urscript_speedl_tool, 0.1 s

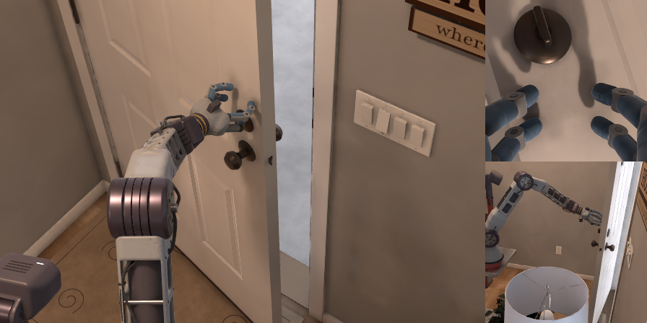R -88 1283 1301, 54 32 78, -73 -29 62, 50, tips 18 -33 147, 18 33 147, -18 33 147, -18 -33 146. Base. Camera 2506, -4 76 65, 100 6 0

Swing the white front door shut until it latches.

speedl(in_tool([-0.068, -0.029, 0.213, -0.02, -0.40, -0.45]), a=5)
rq_move(153)
set_thumb([0.000, 0.000, 0.000])
set_index([0.000, 0.000, 0.000])
set_middle([0.000, 0.000, 0.000])
set_ring([0.000, 0.000, 0.000])
set_base([0.000, 0.000, 0.00])
